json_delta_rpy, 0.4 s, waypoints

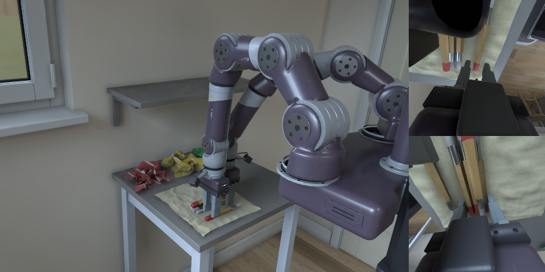R 436 52 796, 0 0 -100, 100 -4 0, 50. L 380 159 816, -1 0 -100, -100 4 1, 30. Base. Camera -284 803 1407, 70 -63 -35, -66 -75 5

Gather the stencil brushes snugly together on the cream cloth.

{"right": {"position": {"x": 0.0, "y": 0.1, "z": 0.0}, "rotation": {"roll": -0.1, "pitch": 0.0, "yaw": 0.0}, "grip": 0.51}, "left": {"position": {"x": -1.7, "y": 1.0, "z": -14.0}, "rotation": {"roll": -0.1, "pitch": -0.4, "yaw": 1.4}, "grip": 0.29}, "base": {"forward": -0.1, "left": -0.1, "turn_left": 0.0}}
